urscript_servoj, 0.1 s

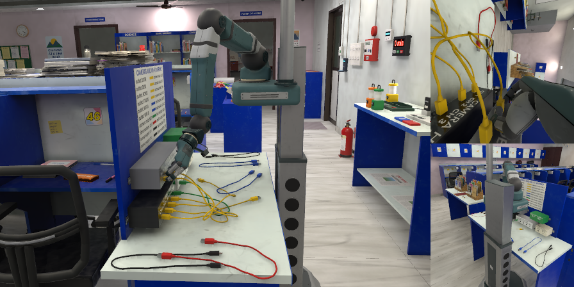R joints -62 63 109 -48 -61, 357 503 155, 70 19 -69, -27 96 -1, 3, tips 23 35 105, 18 60 107, 6 45 63. Torso joints 851. Base. Camera 74 1576 546, 10 -96 -24, -99 -10 -3
servoj([-1.0743, 1.0976, 1.9016, -0.8426, -1.0614])
rq_move(248)
set_thumb([0.023, 0.035, 0.105])
set_index([0.018, 0.060, 0.107])
set_middle([0.006, 0.045, 0.063])
set_torso([0.851])
set_base([0.000, 0.000, 0.0000])

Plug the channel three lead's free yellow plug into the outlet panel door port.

servoj([-1.0815, 1.0980, 1.8978, -0.8393, -1.0632])
rq_move(255)
set_thumb([0.021, 0.054, 0.094])
set_index([0.022, 0.045, 0.097])
set_base([0.000, 0.000, 0.0004])
